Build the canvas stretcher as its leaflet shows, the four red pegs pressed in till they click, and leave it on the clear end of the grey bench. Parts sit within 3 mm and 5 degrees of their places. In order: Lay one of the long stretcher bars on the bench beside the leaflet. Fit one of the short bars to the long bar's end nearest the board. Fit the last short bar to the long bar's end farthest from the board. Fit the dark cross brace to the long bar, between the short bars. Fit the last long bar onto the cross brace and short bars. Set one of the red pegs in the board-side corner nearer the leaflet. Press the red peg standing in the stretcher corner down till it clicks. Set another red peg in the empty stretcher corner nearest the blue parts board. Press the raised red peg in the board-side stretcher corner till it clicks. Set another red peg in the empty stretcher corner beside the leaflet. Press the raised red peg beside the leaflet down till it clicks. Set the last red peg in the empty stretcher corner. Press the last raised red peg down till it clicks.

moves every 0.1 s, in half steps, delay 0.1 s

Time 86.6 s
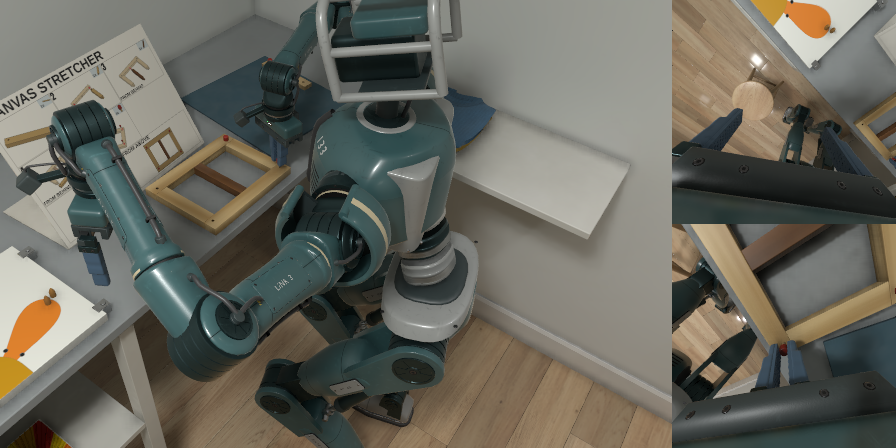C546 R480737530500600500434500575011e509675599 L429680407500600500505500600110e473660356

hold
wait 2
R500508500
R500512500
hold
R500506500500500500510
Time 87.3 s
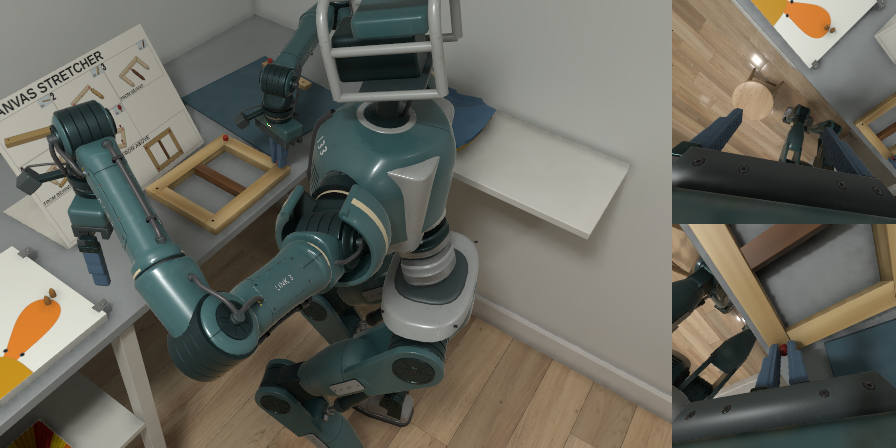C546 R480738530500600500434500575011e509676599 L429680407500600500505500600110e473660356

R500504500500500500509
hold
hold
R500498500
R500490500
R500482500
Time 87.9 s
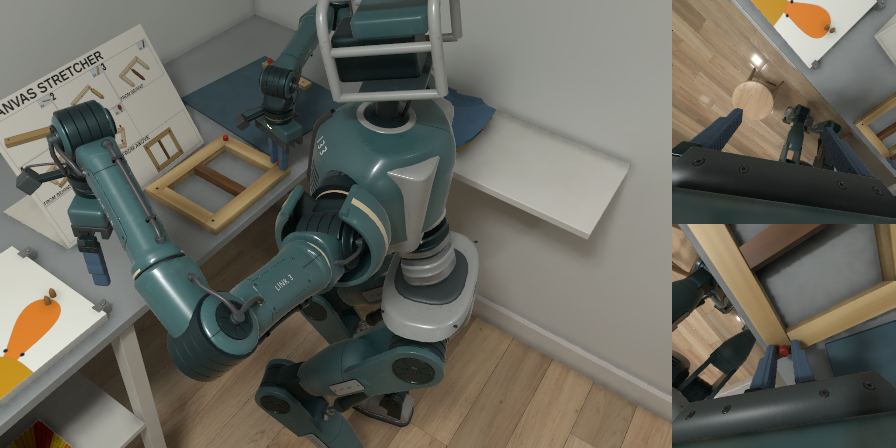C546 R480739530500600500434500575020e509676599 L429680407500600500505500600110e473660356

R500480500
R500484500
hold
hold
R500500500
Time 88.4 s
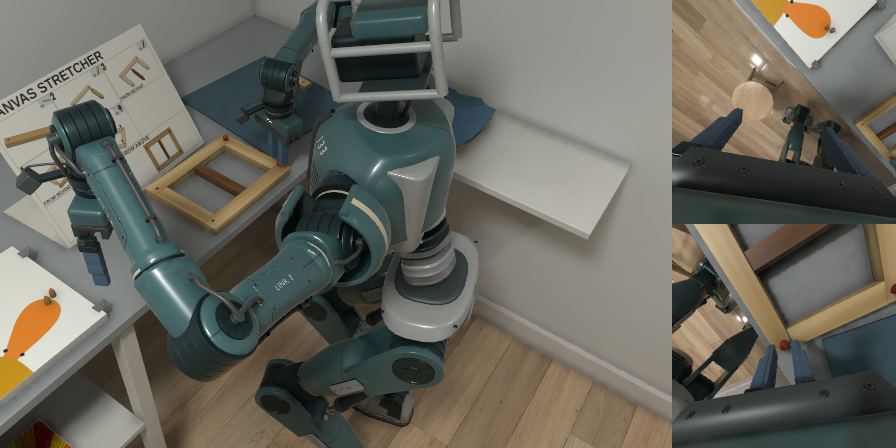C546 R480735530500600500434500575020e509674599 L429680407500600500505500600110e473660356

R500500500500500500480
hold
hold
hold
hold
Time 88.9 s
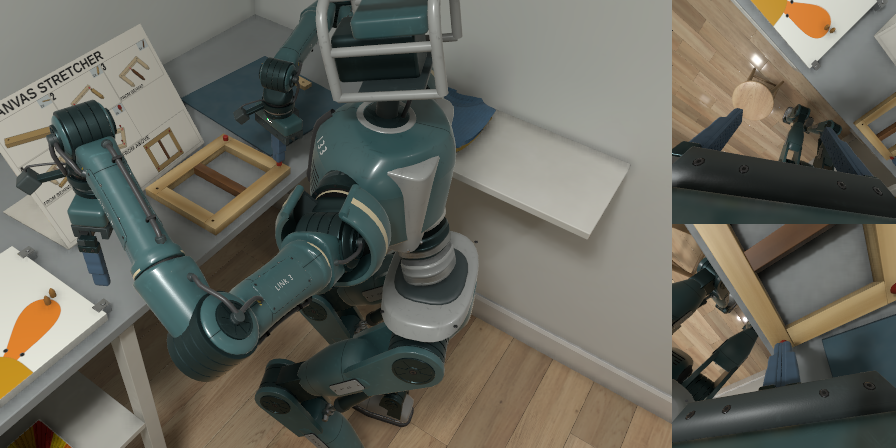C546 R480735530500600500434500575000e509674599 L429680407500600500505500600110e473660356

hold
R500504500
R500512500
R500518500e498504501
R500518500e498504501
R500520500e497506500
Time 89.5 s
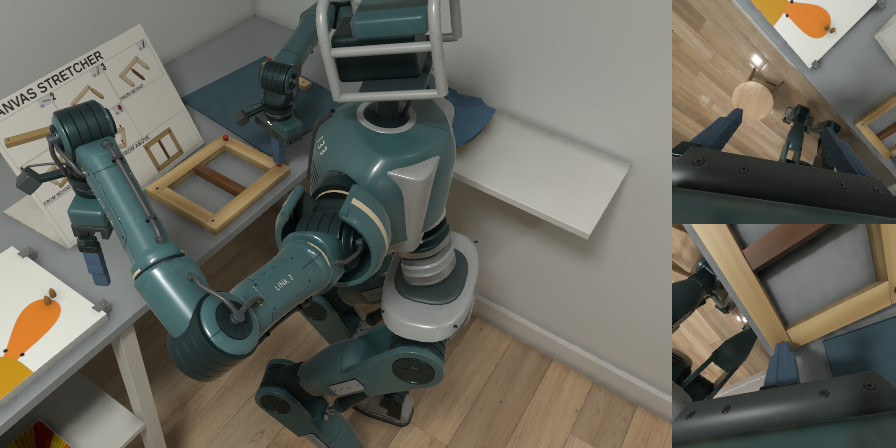C546 R480736530500600500434500575000e509675599 L429680407500600500505500600110e473659356

R500524500e498508501
R500522500
R500518500
hold
hold
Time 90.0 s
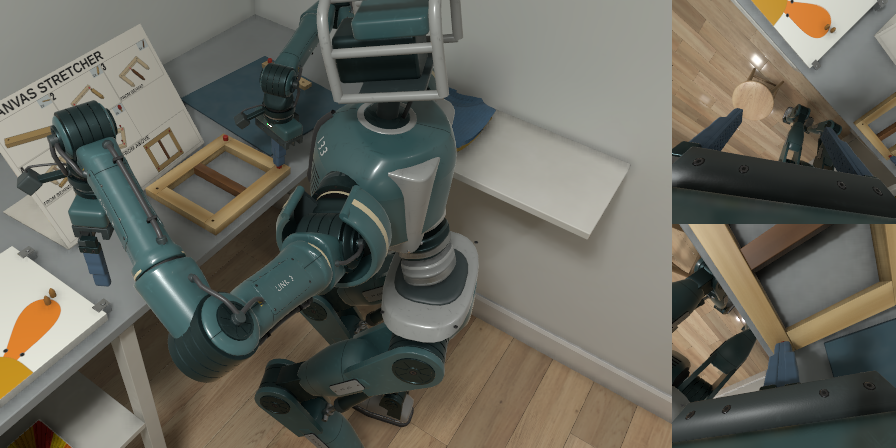C546 R480738530500600501434499575000e509675599 L430680406500600500505500600110e473660356

R500508500
R500496500
R500484500
R499470506
R499454526
R497444551498498501526
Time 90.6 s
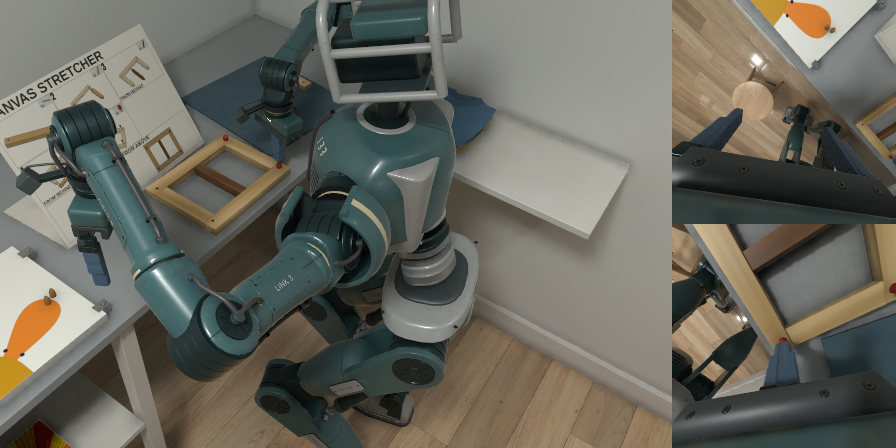C546 R480734531500600500434500575000e510674599 L429680406500600500505500600110e473660356

R497452586
R495468611500496500500
R493484622500494497500
R493494625502492499500e588520514
R494500627500494500500
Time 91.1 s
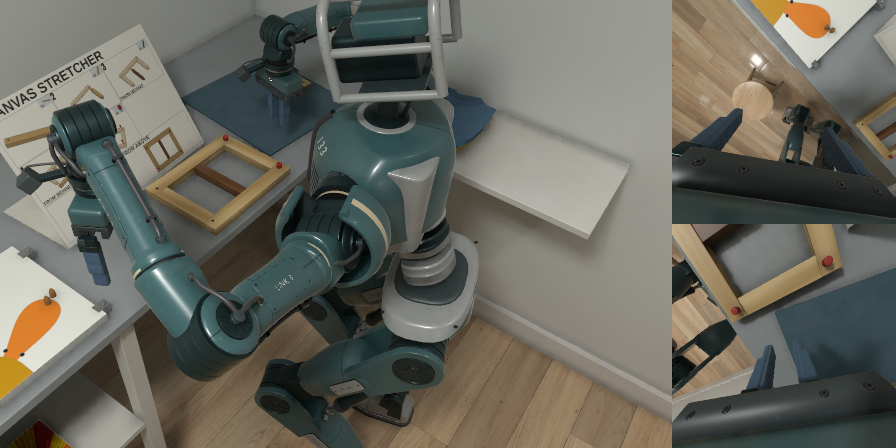C546 R478724557500600499432501573026e532676606 L429680407500600500505500600110e473660356

R494500627500494500500
R495502628502494499500
R494502627503492500500
R493502625503492500500
R493502625502494499500
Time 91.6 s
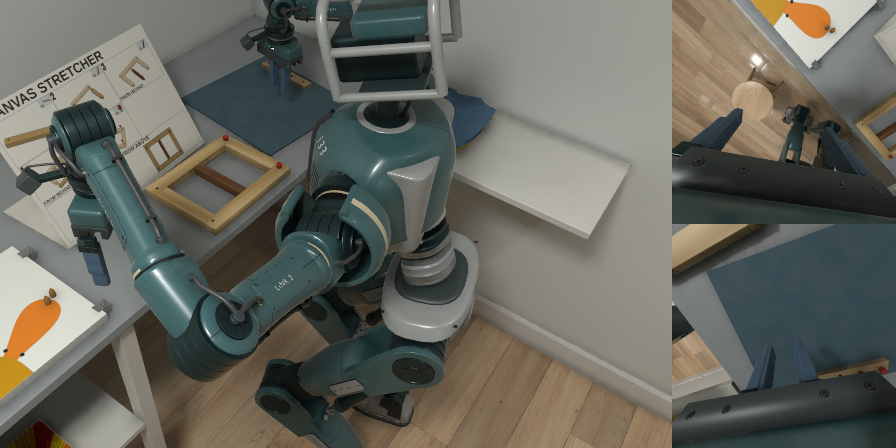C546 R477724586500600499428501569026e548681607 L429680407500600500505500600110e473660356

R494502627502494499500
R493502628501492502500
R492508621e483490500
R492514613503496500500e478488501
R493520593e474496501
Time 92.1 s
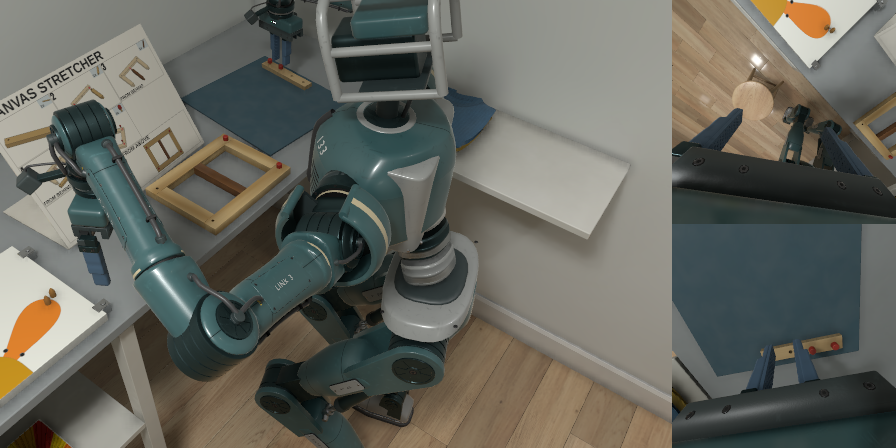C546 R475725622500600499424501565026e548681607 L429680407500600500505500600110e473660356

R495528569
R496528540
R496522515
R497512502
hold
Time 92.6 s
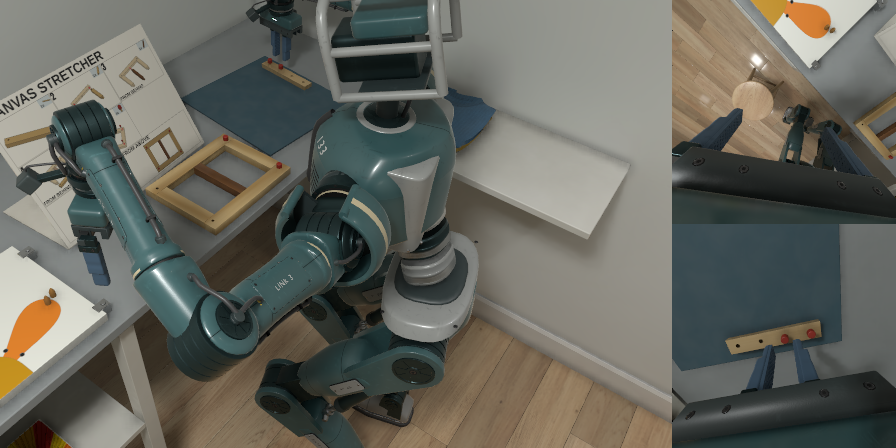C546 R473731634500600500423500564026e544681608 L429680407500600500505500600110e473660356

R500502500
hold
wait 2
R498510501
R498520501502498499500
R500528500
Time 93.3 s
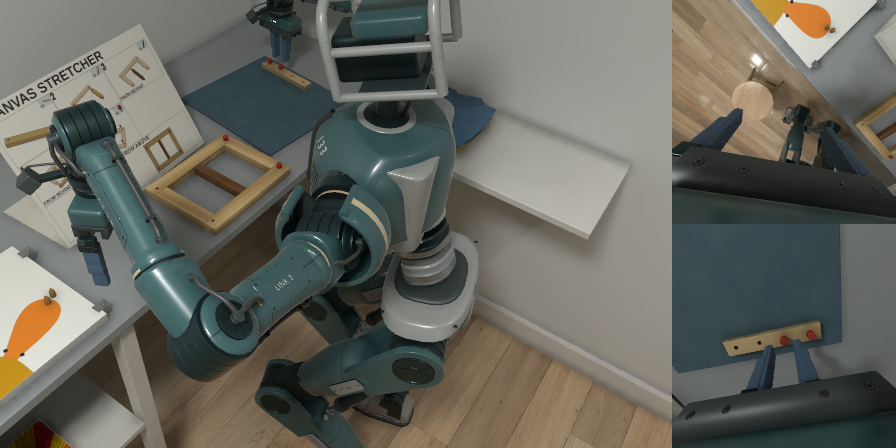C546 R473733635500600500423500564026e544681608 L429680407500600500505500600110e473660356

R499530498
R500526500
R500518500
R500510500
hold
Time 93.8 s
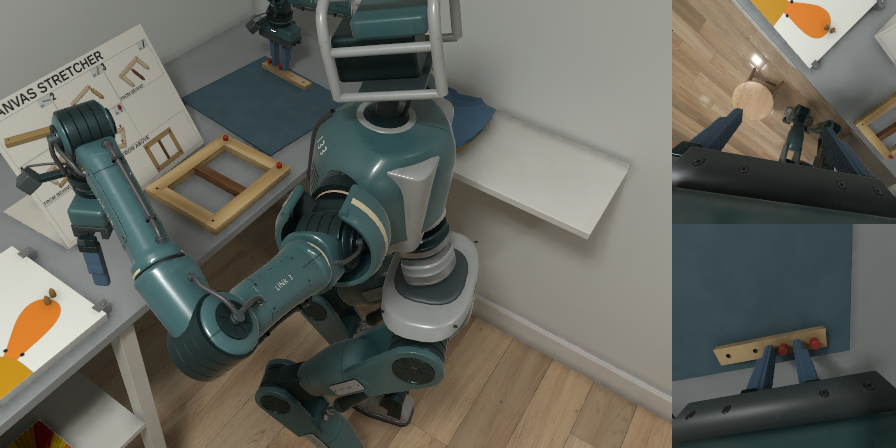C546 R473739634500600501423500563026e543683608 L429680407500600500505500600110e473660356

hold
R500500500500500500474
hold
hold
hold
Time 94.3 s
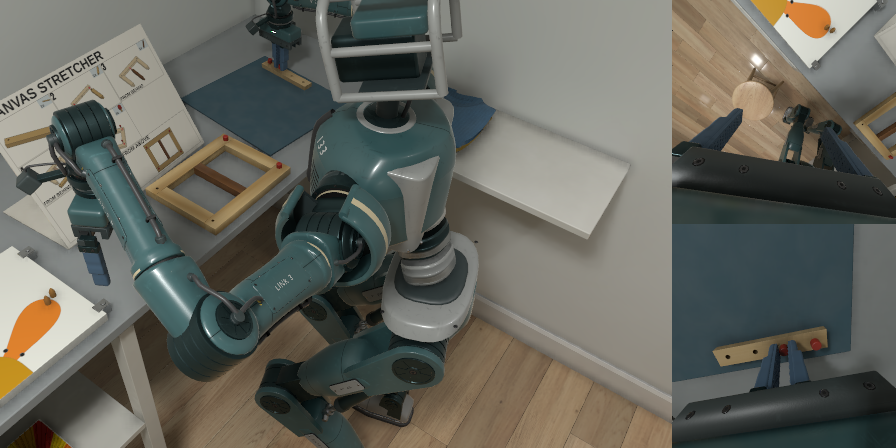C546 R473739634501600501423500563013e543683608 L429680407500600500505500600110e473660356

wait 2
R500486500
R499472498
R494456487
R485446472
R470450440500496500500
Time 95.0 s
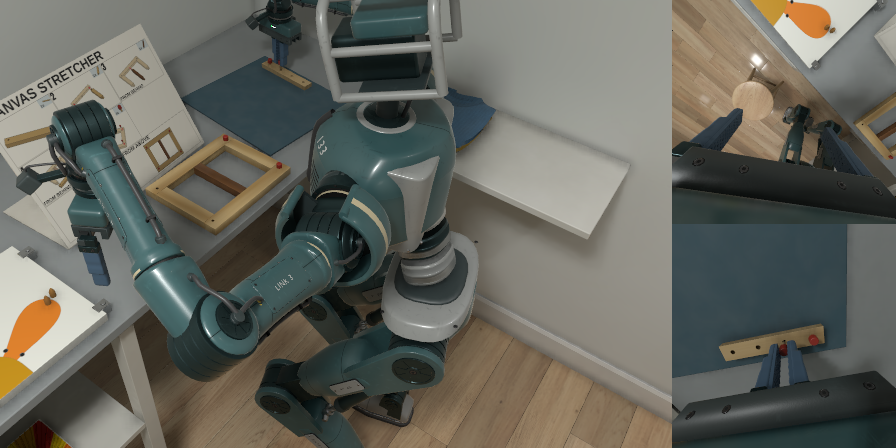C546 R473734634500600501423500564011e543682608 L429680407500600500505500600110e473660356

R458464412500490500500
R449480394500484500500
R447490388498480501500e462486498
R446498386497476500500e458484496
R446500386498472501500e444486493
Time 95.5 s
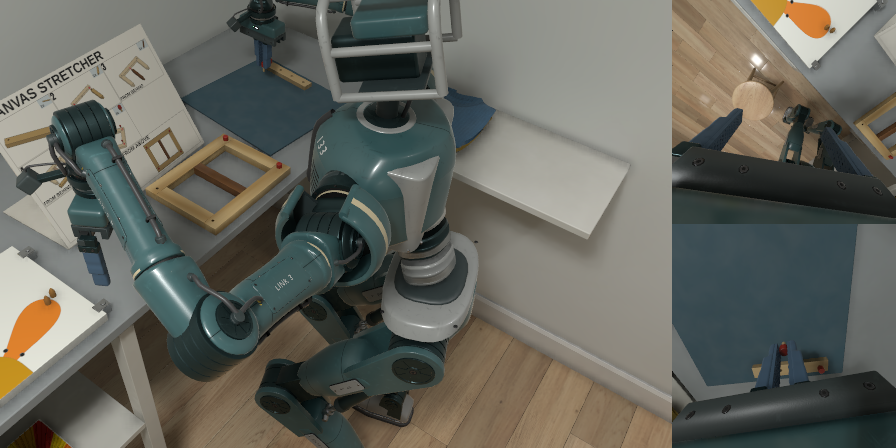C546 R463726611500600501417499555011e537679607 L429680407500600500505500600110e473659356

R445500387500472500500e436486489
R446500386500472500500
R446500386500472500500
R447500388498472501500
R445500387498472501500
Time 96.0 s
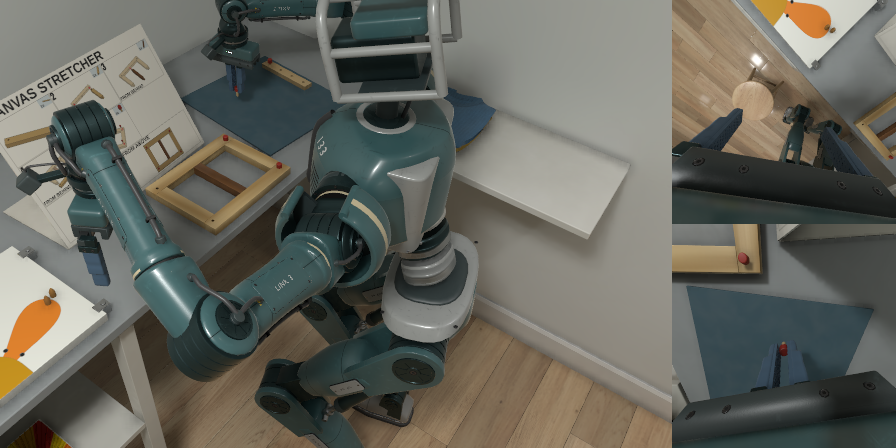C546 R450726584500600501406500535011e520676604 L429680407500600500505500600110e473660356

R445500387498472501500
R445500387500472500500
R447500388500474500500e415486445
R446500386500472500500
R445498387498472501500
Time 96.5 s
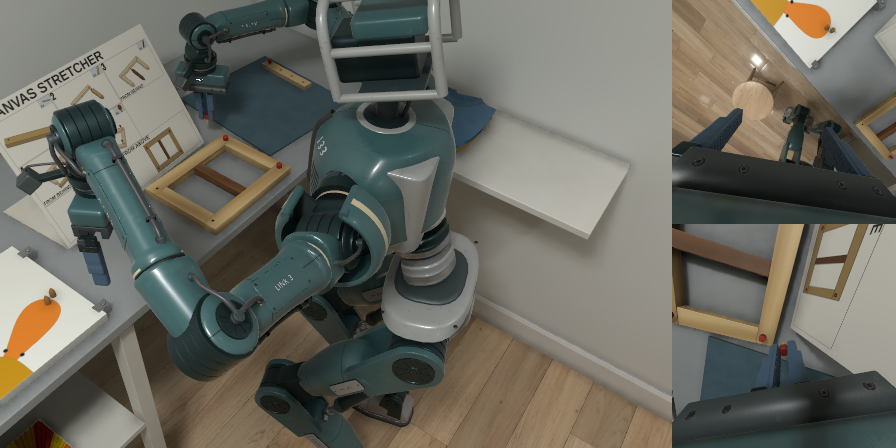C546 R435726551500600501400500508011e498673592 L429680407500600500505500600110e473660356

R445500387498474501500
R446502389500476500500
R450506391500480500500
R453512399498486501500
R461520417500492503500
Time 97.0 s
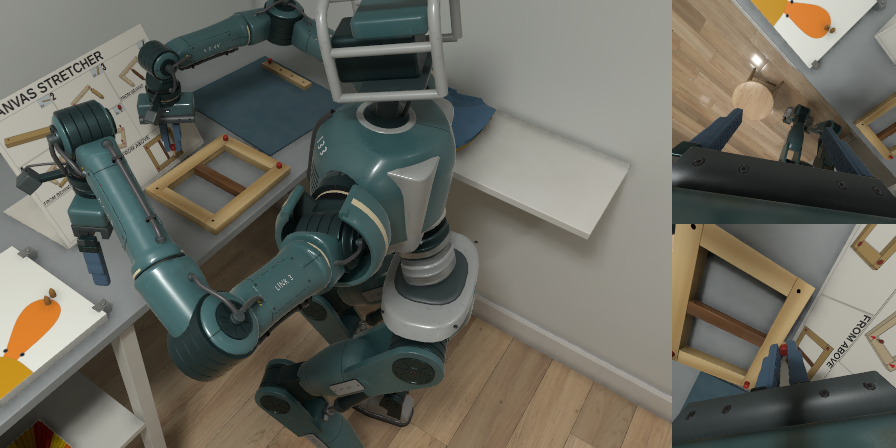C546 R422726521501600501401501485011e478673571 L429680407500600500505500600110e473660356

R470528440
R484528467
R494522487
R499512498500498500500
R500506500
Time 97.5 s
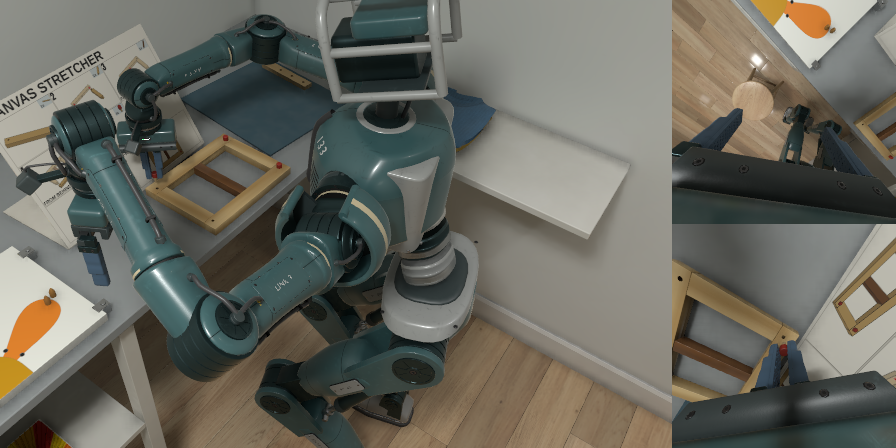C546 R416732507500600500402500482011e471676558 L429680407500600500505500600110e473660356

R500500500500500500500
R500500500
hold
hold
R502506499
R500512497
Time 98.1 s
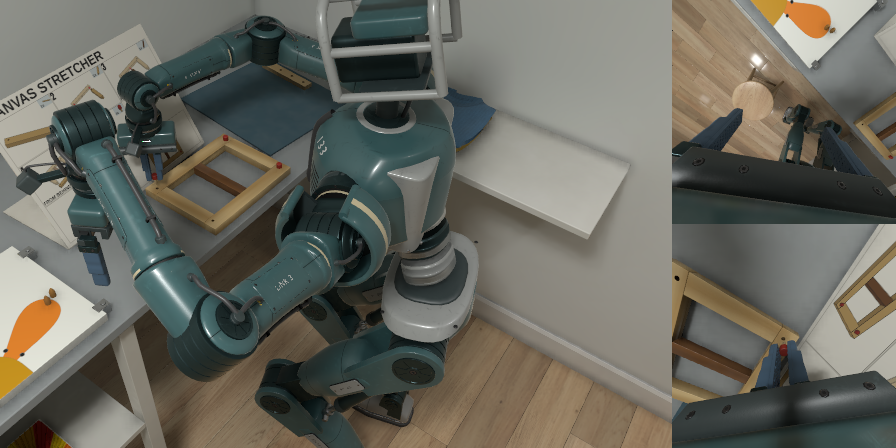C546 R416733507500600500402500481011e471677558 L429680407500600500505500600110e473660356

R500512497
R500508500
R500508500
R500508500
R502510499
